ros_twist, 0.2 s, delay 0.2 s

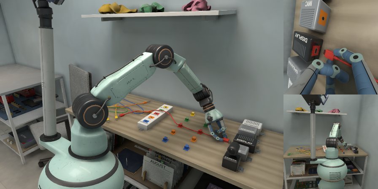R 461 -396 21, -19 -62 -76, 24 73 -64, 26, tips 0 28 102, 17 7 148, -16 7 148. Base. Camera -478 -604 622, 73 57 -37, 60 -80 -3

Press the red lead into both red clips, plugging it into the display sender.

twist: {linear: {x: 0.000, y: 0.000, z: 0.000}, angular: {x: 0.00, y: 0.00, z: 0.00}}
gripper: {position: 0.003}
thumb: {thumb_x: 0.000, thumb_y: 0.000, thumb_z: 0.000}
index: {index_x: 0.000, index_y: 0.007, index_z: 0.001}
middle: {middle_x: 0.003, middle_y: 0.006, middle_z: 0.001}
cmd_vel: {linear: {x: 0.000, y: 0.000}, angular: {z: 0.00}}
